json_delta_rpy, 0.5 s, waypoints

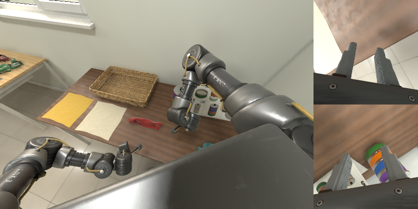R 397 -268 191, 51 -11 -85, 70 63 34, 48. L 367 97 95, 61 2 -79, -79 -1 -61, 30. Base. Camera 121 -23 814, 56 -19 -81, -32 -95 0

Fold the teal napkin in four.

{"right": {"position": {"x": -0.5, "y": -0.1, "z": 0.2}}, "left": {"position": {"x": -0.5, "y": -0.1, "z": 0.3}}, "base": {"forward": -17.0, "left": 2.3, "turn_left": -15.8}}
